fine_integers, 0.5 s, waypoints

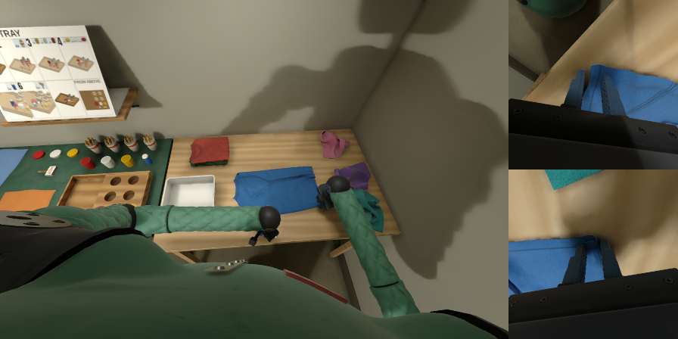R 575 -209 794, 8 4 -100, -88 -47 -9, 22. L 380 33 794, 4 5 -100, 62 78 7, 24. Base. Camera 127 16 1678, 54 13 -83, 23 -97 0
57523,-20874,79383,-26263,15825,-730,2214,38024,3308,79350,10309,29394,995,2444,0,0,0

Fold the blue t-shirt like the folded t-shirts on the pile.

58057,-20588,79111,-26282,15826,-688,819,38450,3721,79148,10342,29401,990,898,0,2,-2
